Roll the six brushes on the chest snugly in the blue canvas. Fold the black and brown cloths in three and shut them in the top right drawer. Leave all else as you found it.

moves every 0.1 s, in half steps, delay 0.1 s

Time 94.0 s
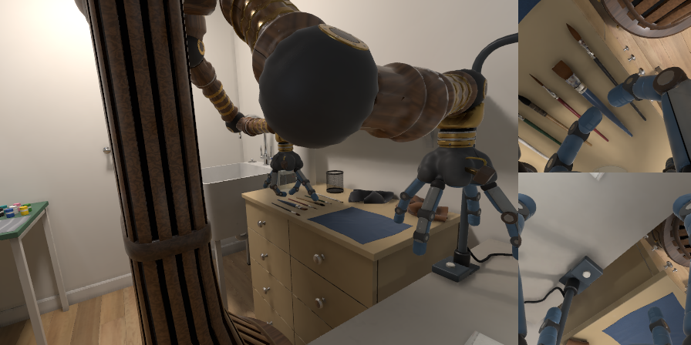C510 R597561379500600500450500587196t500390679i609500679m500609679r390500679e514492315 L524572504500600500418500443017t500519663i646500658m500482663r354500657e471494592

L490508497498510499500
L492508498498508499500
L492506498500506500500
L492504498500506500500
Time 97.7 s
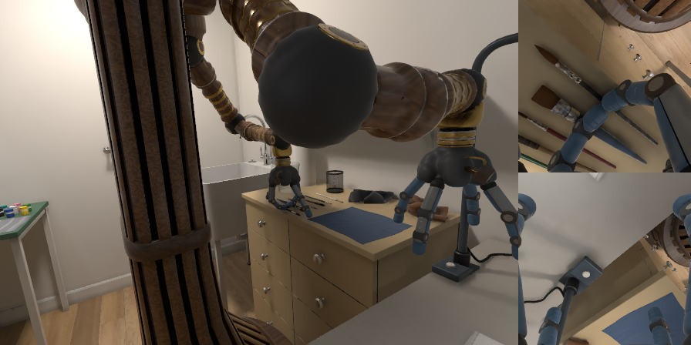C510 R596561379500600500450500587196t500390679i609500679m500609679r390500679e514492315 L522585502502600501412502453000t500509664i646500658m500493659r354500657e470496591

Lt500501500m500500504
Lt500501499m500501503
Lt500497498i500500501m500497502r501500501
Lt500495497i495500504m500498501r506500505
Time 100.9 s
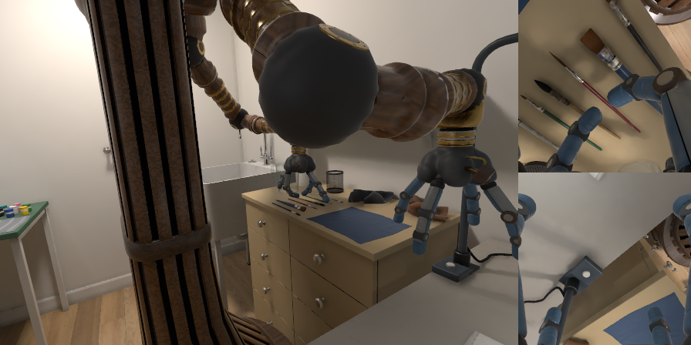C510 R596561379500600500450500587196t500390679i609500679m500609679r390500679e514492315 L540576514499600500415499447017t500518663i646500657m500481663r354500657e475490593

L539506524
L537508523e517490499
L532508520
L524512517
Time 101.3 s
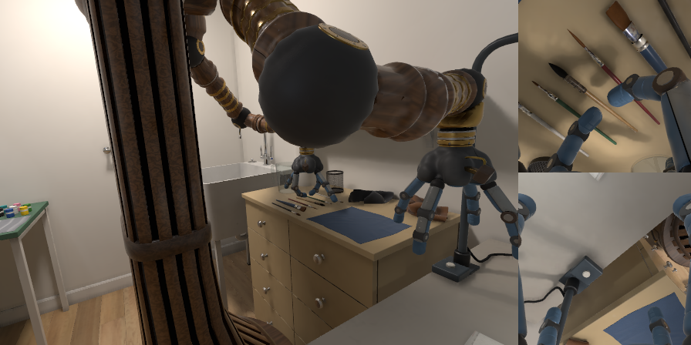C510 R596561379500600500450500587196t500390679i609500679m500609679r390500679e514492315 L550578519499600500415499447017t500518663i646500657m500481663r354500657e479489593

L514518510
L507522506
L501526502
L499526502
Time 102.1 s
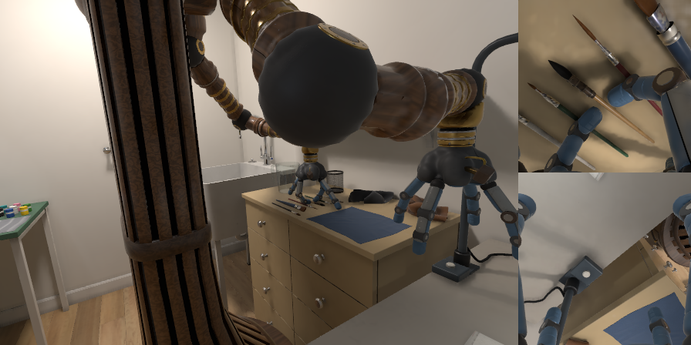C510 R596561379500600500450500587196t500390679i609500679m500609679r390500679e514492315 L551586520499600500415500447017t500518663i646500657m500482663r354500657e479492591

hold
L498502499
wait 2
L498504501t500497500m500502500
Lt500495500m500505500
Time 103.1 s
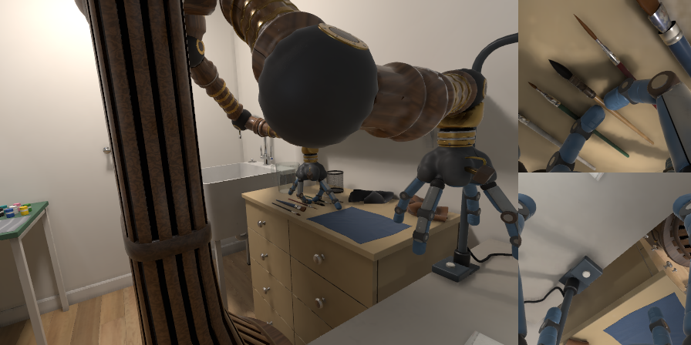C510 R596561379500600500450500587196t500390679i609500679m500609679r390500679e514492315 L552586520500600500415500447004t500511662i646500657m500488662r354500657e479492591

L498502499t500501500m500499500
Lt500500499i498500502m500502498r502500502
Lt500498498i494500505m500504497r505500505
Li492500506r508500506
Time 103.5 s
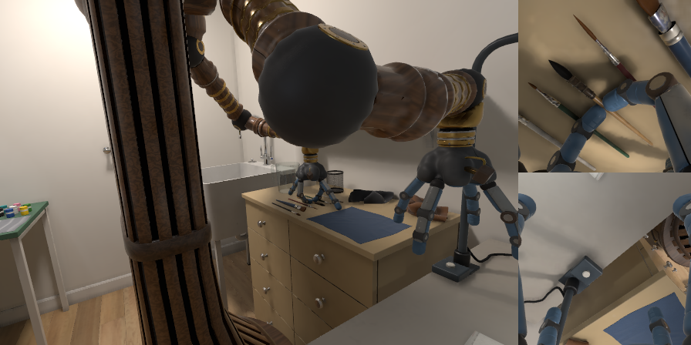C510 R596561380500600500450500587196t500390679i609500679m500609679r390500679e514492315 L552586520500600500415500447002t500510662i644500659m500489661r356500659e479492590

Li492500506r508500506
Li492500506r508500506
Li492500506r508500506
hold
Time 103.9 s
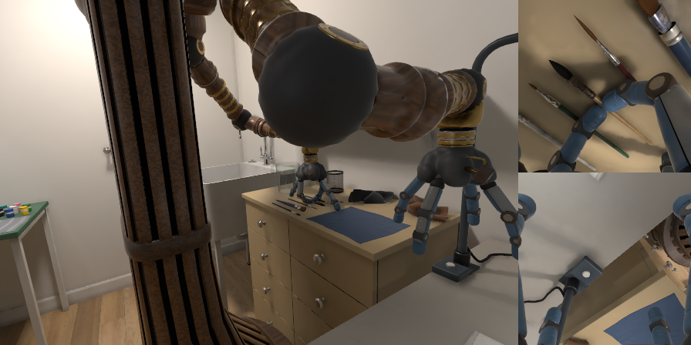C510 R596561380500600500450500587196t500390679i609500679m500609679r390500679e514492315 L552586520500600500415500447001t500510661i638500663m500489661r362500664e478492590

L496498501i492500506r508500506
L496490501e505492504
L498486501i492500505r508500505e507490504
L498484499i492500505r507500505e505492504
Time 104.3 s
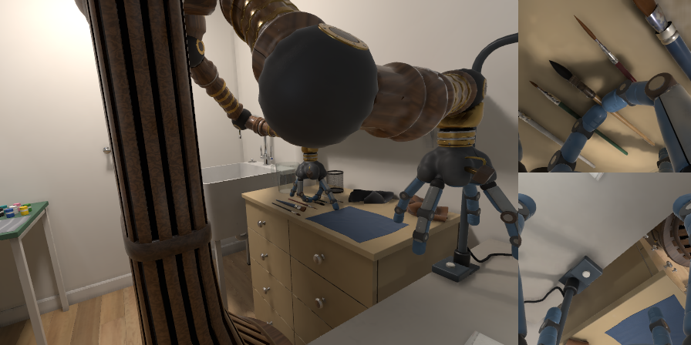C510 R596561380500600500450500587196t500390679i609500679m500609679r390500679e514492315 L552584520500600500415500447001t500510662i631500669m500489661r369500669e479491591

L498480499i492500505r506500503e505492504
L498480501i493500504r505500503
L498486501i494500503r502500501
Lr503500501
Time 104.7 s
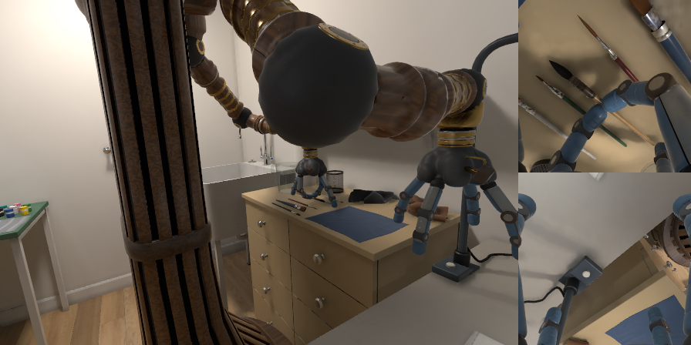C510 R596561380500600500450500587196t500390679i609500679m500609679r390500679e514492315 L552580520500600500415500447001t500510662i622500674m500489661r375500673e479489592

hold
Lr503500501
Li501500499r499500499
hold
Li502500499
Li503500498r499500499
Lr498500499
hold
Li503500498r498500498
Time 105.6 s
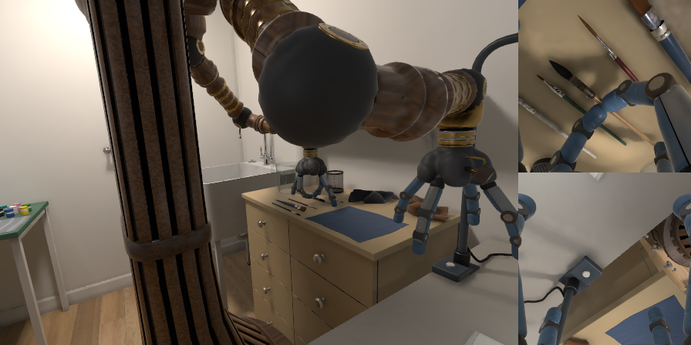C510 R596561380500600500450500587196t500390679i609500679m500609679r390500679e514492315 L552580520499600500415500447001t500510662i624500672m500489661r375500672e479489592

Li503500498
hold
hold
L499494496
L500490492
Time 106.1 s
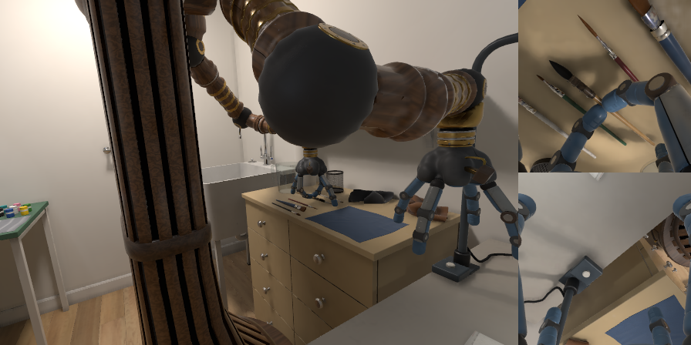C510 R596561380500600500450500587196t500390679i609500679m500609679r390500679e514492315 L552580520499600500415500447001t500510662i627500670m500489661r375500671e480489592

L502488486
L503486482
L504484478
L503484476
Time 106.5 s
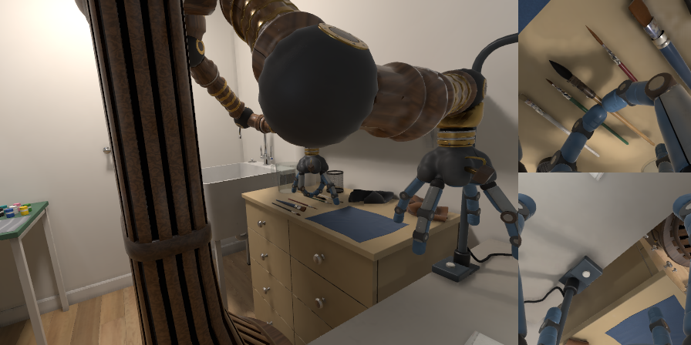C510 R596561380500600500450500587196t500390679i609500679m500609679r390500679e514492315 L553577515499600500415500447001t500510662i627500670m500489661r375500671e482489590

L504488472
L508490467
L509492463500502500500e531502480
L509494461e533500478
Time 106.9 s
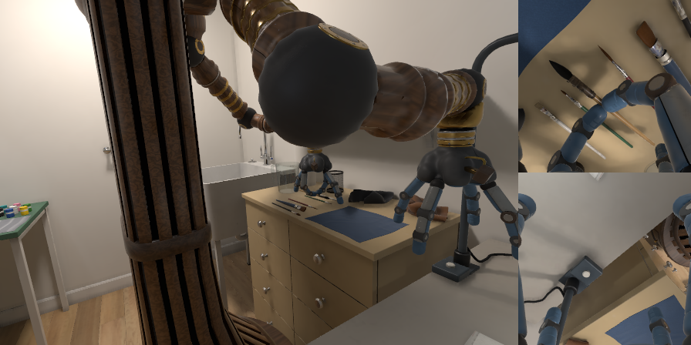C510 R596561380500600500450500587196t500390679i609500679m500609679r390500679e514492315 L555575508499600500415499448001t500510662i627500670m500489661r375500671e487490587

L508496457501502498500
L509496455499504498500
L509494455
L508496457500502500500
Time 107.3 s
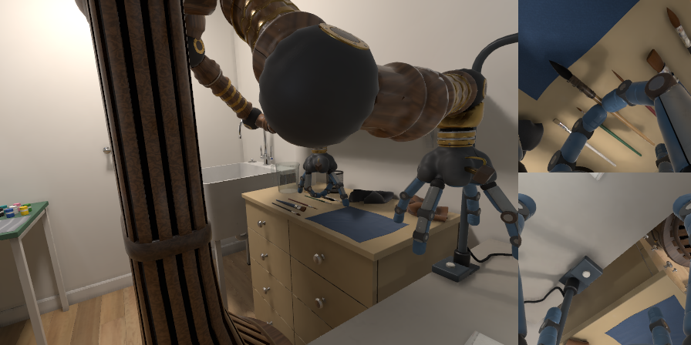C510 R596561380500600500450500587196t500390679i609500679m500609679r390500679e514492315 L557574499500600500414500449001t500510662i627500670m500489661r375500671e494492581

L509496455500502500500e536502469
L512496453
L511496455499504498500
L511498455
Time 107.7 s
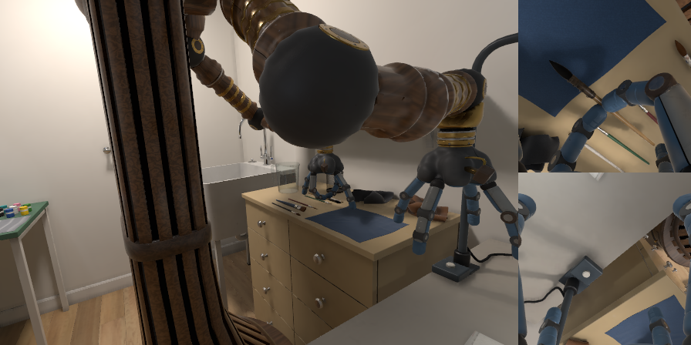C510 R596561379500600500450500587196t500390679i609500679m500609679r390500679e514492315 L560574489500600500413500451001t500510662i627500670m500489661r375500671e501493574

L511496455500502500500
L510498453500502500500e534500462
L510498453e533498464
L511498455499504498500
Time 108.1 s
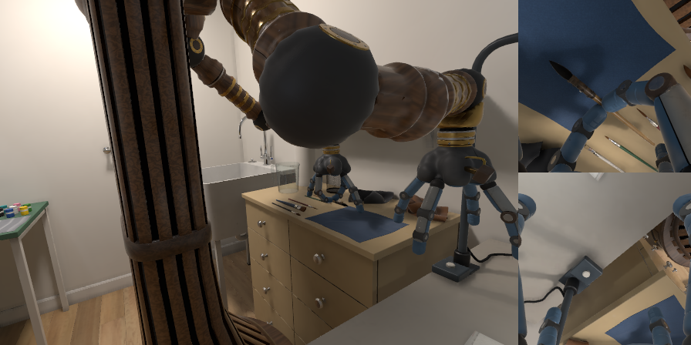C510 R596561379500600500450500587196t500390679i609500679m500609679r390500679e514492315 L563574478500600500412500452001t500510662i627500670m500489661r375500671e508493566

L511500455
L511500455
L512502453
L512504453e527498456
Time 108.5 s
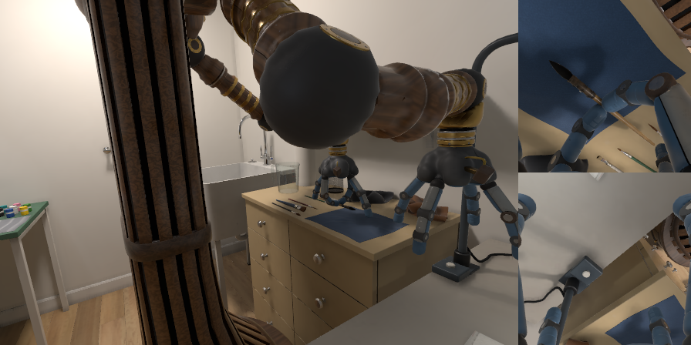C510 R596561380500600500450500587196t500390679i609500679m500609679r390500679e514492315 L566574468500600500412500453001t500510662i627500670m500489661r375500671e513494558

L513508456
L512510458
L509510461
L508508467
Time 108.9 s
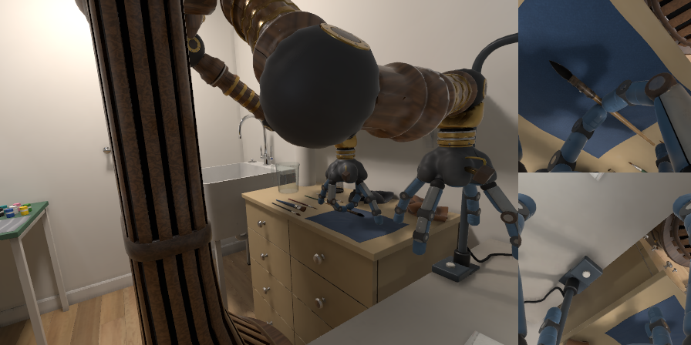C510 R596561379500600500450500587196t500390679i609500679m500609679r390500679e514492315 L570576459500600500412500453001t500510662i627500670m500489661r375500671e518495549

L506510473
L506510479
L504514485e512498479
L502516486
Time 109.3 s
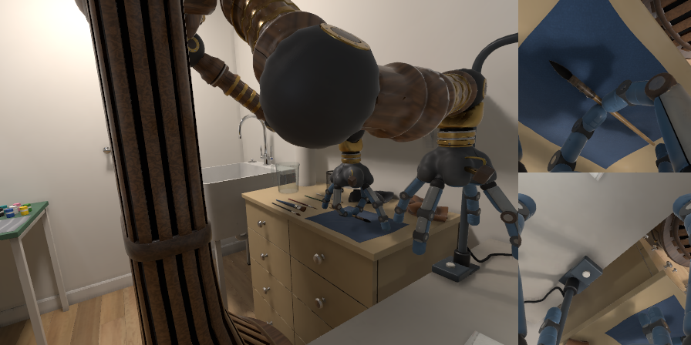C510 R596561380500600500450500587196t500390679i609500679m500609679r390500679e514492315 L571579454500600500412500453001t500510662i627500670m500489661r375500671e520495543

L500514492
L500510494
L499506496500500500500
hold
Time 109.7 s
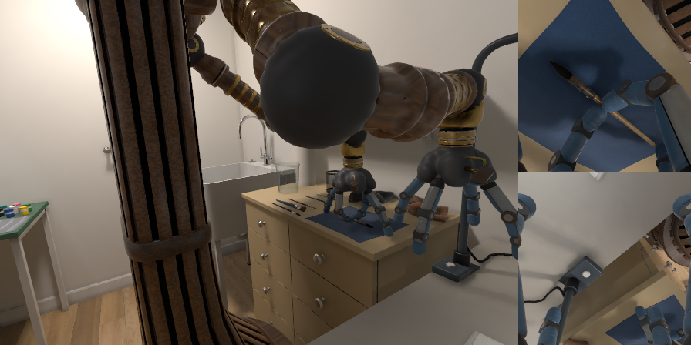C510 R596561380500600500450500587196t500390679i609500679m500609679r390500679e514492315 L572582452500600500412500453001t500510662i627500670m500489661r375500671e520496541

L498498501
hold
hold
hold
Li503500498r496500498
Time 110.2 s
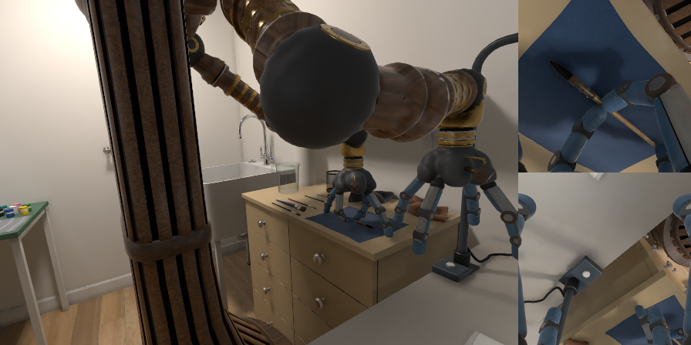C510 R596561380500600500450500587196t500390679i609500679m500609679r390500679e514492315 L572582452500600500412500453001t500510662i628500670m500489661r374500670e520496541

Li504500498
Lr496500498
Li503500498r497500498
Lr497500498
hold
Li502500498r497500498
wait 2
L498500501
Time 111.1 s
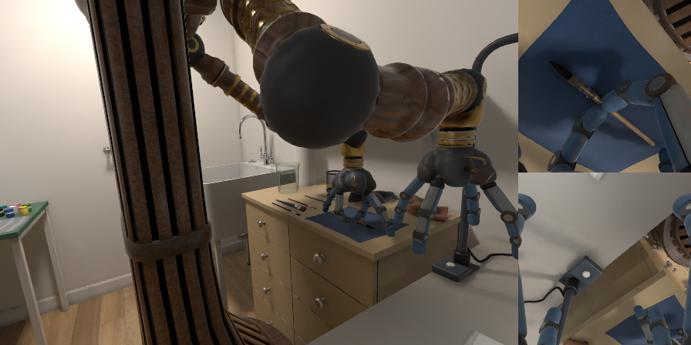C510 R596561380500600500450500587196t500390679i609500679m500609679r390500679e514492315 L572582452500600500412500453001t500510662i633500666m500489661r367500666e520496541

L498502501
L498506499
L498506499
L498504501
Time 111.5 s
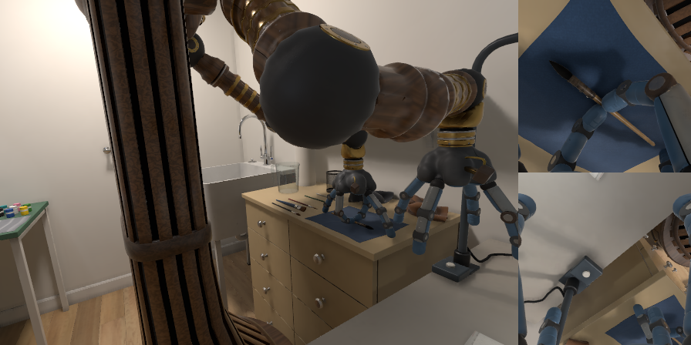C510 R596561380500600500450500587196t500390679i609500679m500609679r390500679e514492315 L572584452500600500412500453001t500510662i633500665m500489661r367500666e520496541

L498502501
L498502501
hold
hold
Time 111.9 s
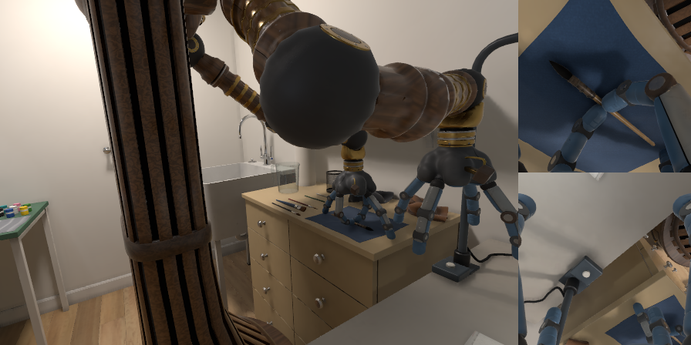C510 R596561380500600500450500587196t500390679i609500679m500609679r390500679e514492315 L572584452500600500412500453001t500510662i634500665m500489661r367500666e520496541

hold
Lt500499499i502500499m500501499r499500499
Lt500499500i500499500m500501500r501500500
Lt500501500i499500500m500499500r501500500
Lt500502500i499500501m500498500r500500501
Lt500503500m500497500r499500500
Lt500506501i505500498m500495501r495500497
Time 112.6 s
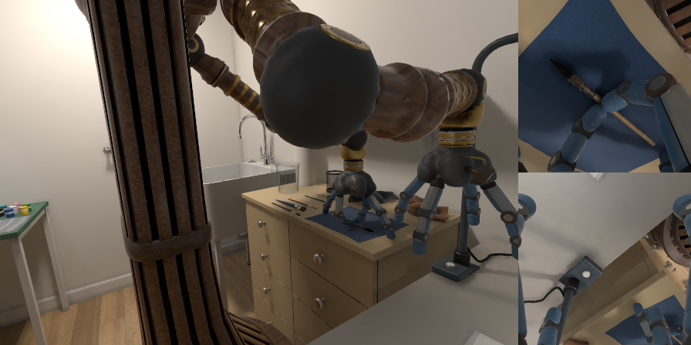C510 R596561380500600500450500587196t500390679i609500679m500609679r390500679e514492315 L572584452500600500412500453003t500511662i634500665m500488661r367500666e520496541

Lt500506501i506500497m500495501r493500496
Li506500496r490500494
Li507500495r492500495
Li506500495
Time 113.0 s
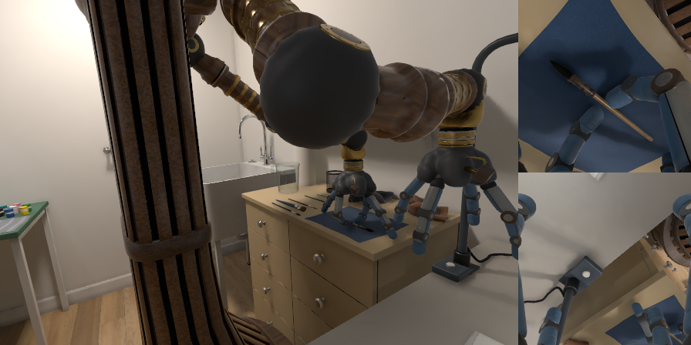C510 R596561380500600500450500587196t500390679i609500679m500609679r390500679e514492315 L572584452500600500412500453014t500517663i640500662m500483662r357500660e520496541

Lr498500498
Lr498500498
Li501500499
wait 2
L498490501t500501500m500499500
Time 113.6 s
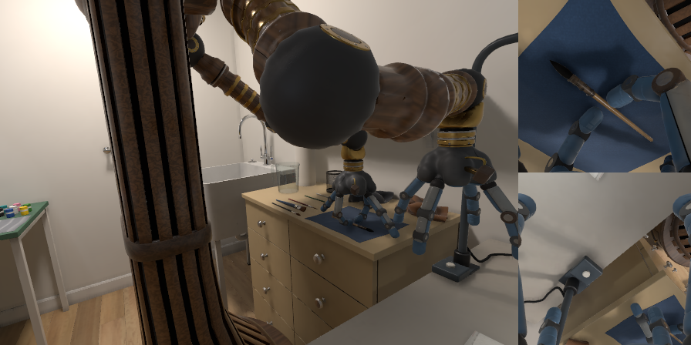C510 R596561380500600500450500587196t500390679i609500679m500609679r390500679e514492315 L572584452500600500412500453015t500517663i645500658m500483662r356500660e520496541

L498482501
L497476503
L494476505
L495476511
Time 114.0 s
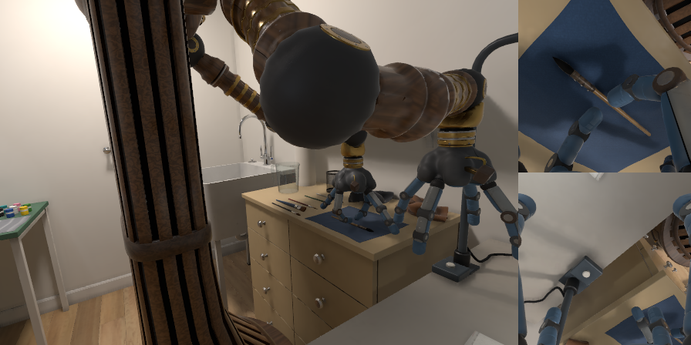C510 R596561380500600500450500587196t500390679i609500679m500609679r390500679e514492315 L572580453500600500412500453017t500518663i645500658m500482662r356500660e520495542

L492476521r497500497e503488518
L492478535
L492478548
L492482556
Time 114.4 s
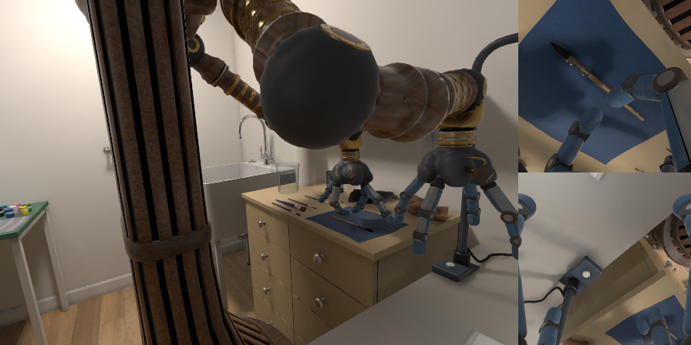C510 R596561379500600500450500587196t500390679i609500679m500609679r390500679e514492315 L571576458500600500412500453017t500518663i645500658m500482662r357500660e518494550

L491488560r496500496
L491494560e481492542
L490498557e482492541
L490500557e479494538
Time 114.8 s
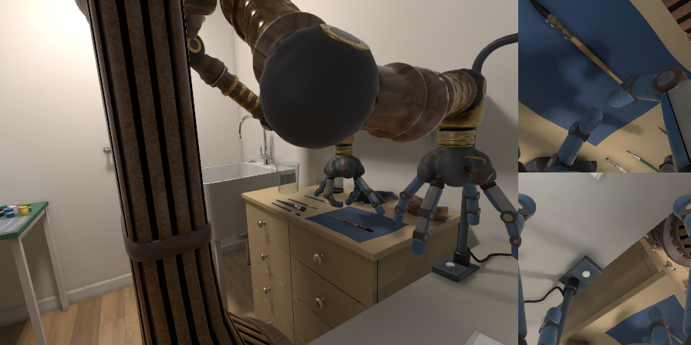C510 R596561380500600500450500587196t500390679i609500679m500609679r390500679e514492315 L569573472501600500412500453017t500518663i645500658m500482662r357500660e512493560

L490500557e477496537
L491498558500498500500e477496537
L490500557e475496536
L490498557e475494536
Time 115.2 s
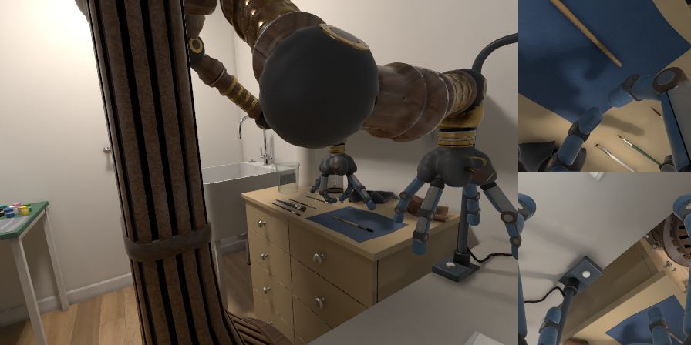C510 R596561380500600500450500587196t500390679i609500679m500609679r390500679e514492315 L567574485500600499412500453017t500518663i645500658m500482662r357500660e506492569

L489498559e475492534
L489498559501498502500e473492534
L490498557e474492532
L490500557e474492532
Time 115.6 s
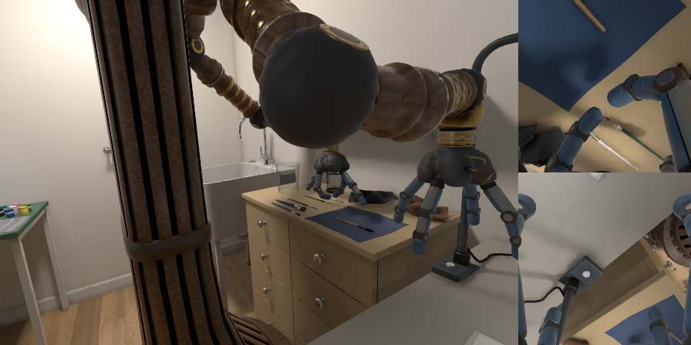C510 R596561380500600500450500587196t500390679i609500679m500609679r390500679e514492315 L565574498500600500412500452017t500518663i645500658m500482662r357500660e499491578

L490500555e472490531
L490498555e473490530
L490498555e473490530
L491506560e471492529
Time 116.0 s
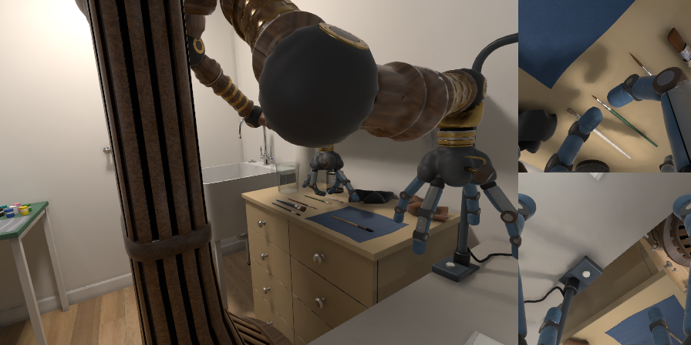C510 R596561380500600500450500587196t500390679i609500679m500609679r390500679e514492315 L564574508500600500412500452017t500518663i645500658m500482662r357500660e492489585

L490512562e469492526
L492520556e470496523
L493524546e477500516
L493524531e483504508
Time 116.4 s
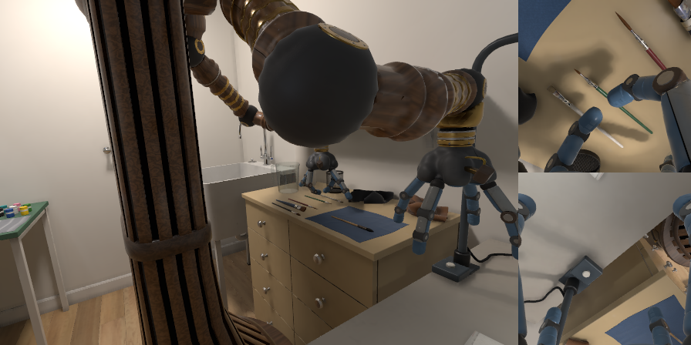C510 R596561380500600500450500587196t500390679i609500679m500609679r390500679e514492315 L562578522499600500412499452017t500518663i645500658m500482662r357500660e486488590

L494524519e489506501
L495526509e495508496
L495526503e497510495
L496522501e500508494
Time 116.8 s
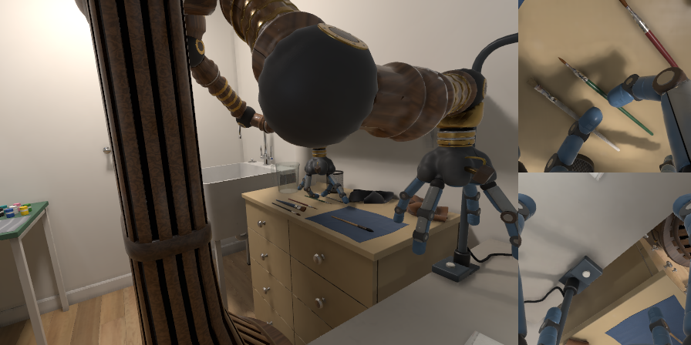C510 R596561380500600500450500587196t500390679i609500679m500609679r390500679e514492315 L561584524499600500412499452017t500518663i645500658m500482662r357500660e484489590

L498518501e500506494
Le501502496
hold
Lm501499501
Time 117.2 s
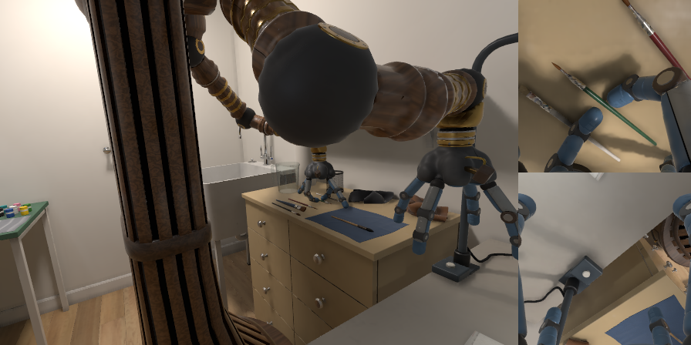C510 R596561380500600500450500587196t500390679i609500679m500609679r390500679e514492315 L561586525499600500412499452016t500518662i645500658m500482662r357500660e484490589

hold
Lt500498501m501501501r497500498
Lt500496501m500504501
Lt500496501
Lt500495500m500504500
Lt500495500m500504500
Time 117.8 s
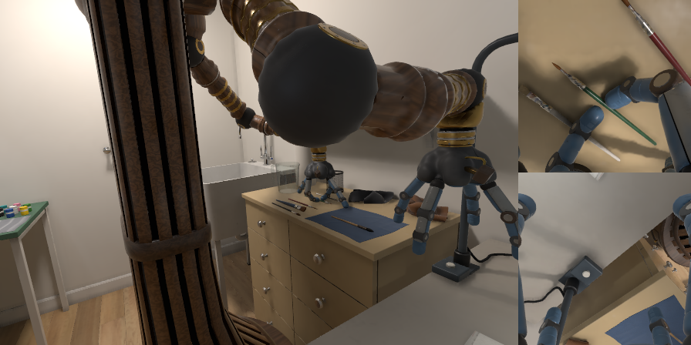C510 R596561380500600500450500587196t500390679i609500679m500609679r390500679e514492315 L561586524499600500412499452008t500514663i645500658m500486662r355500658e484490589

Lt500495500m500504500
Lt500496501m500504501
Lt500501500m501500500
Lt500499498i497500503m500503497r504500503
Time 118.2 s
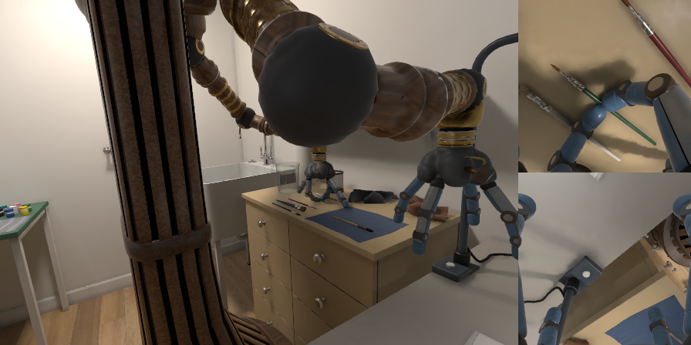C510 R596561380500600500450500587196t500390679i609500679m500609679r390500679e514492315 L561586524499600500412499452000t500509663i645500658m500489663r354500657e484490589

Lt500498497i494500505m500504496r508500506
Li492500506r508500506
L498492499i492500506r508500506
L498484501i492500506r507500505
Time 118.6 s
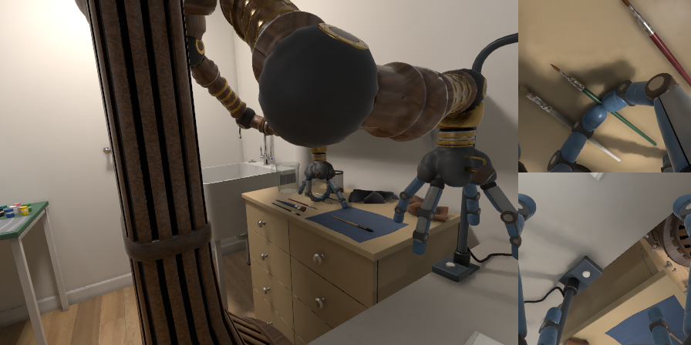C510 R596561380500600500450500587196t500390679i609500679m500609679r390500679e514492315 L561586524499600500412499452000t500509661i639500663m500490661r362500664e484490589

L498482501i492500506r507500505
L498480501i492500505r507500505
L498480501i492500505r507500504
L498482499i492500505r507500504
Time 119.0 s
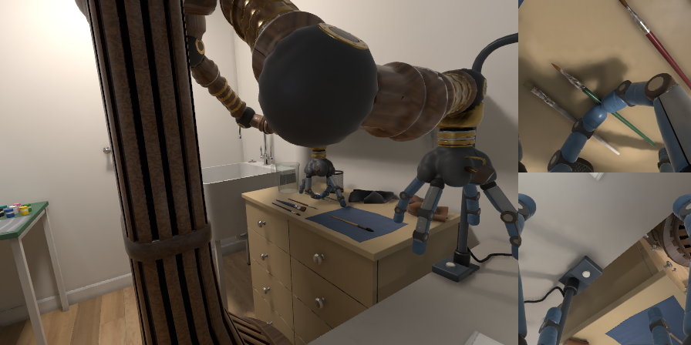C510 R596561380500600500450500587196t500390679i609500679m500609679r390500679e514492315 L561582525499600500412500452000t500509661i630500669m500490661r370500669e484489590

L498490499i494500504r507500504
Li494500503
L498498501
Lr502500502
